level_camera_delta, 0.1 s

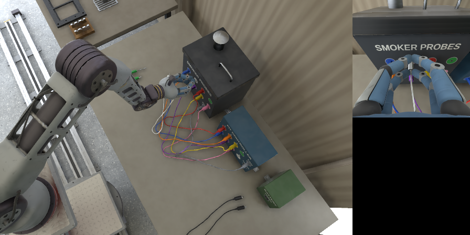R 58 989 502, 80 37 47, 51 -1 -86, 0, tips 19 -4 148, 18 7 148, -18 8 147, -18 -10 147. Base. Camera 1175, 0 95 32, 100 0 0

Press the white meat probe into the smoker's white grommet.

R491496495501500498500t500490499i500506498m500506499r500496499 B500500500
